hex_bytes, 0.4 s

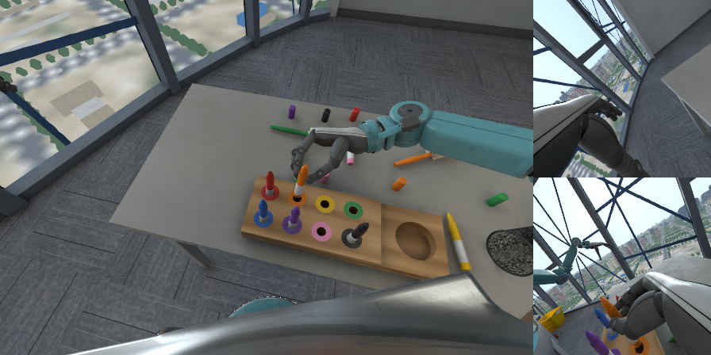R 73 392 239, -59 30 -75, -79 1 62, 12, tips 15 32 124, 21 59 126, 4 59 125. L -487 307 315, 0 99 14, 1 14 -99, 96, tips 15 12 123, 21 -106 124, 4 -106 125. Base. Head -10 60. Camera 527, 0 86 51, 100 0 0

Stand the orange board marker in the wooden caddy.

77780981B81284F83BFFF8008008008008008007FE81380C800800800800800800000800800800800800800800800800800800800800800
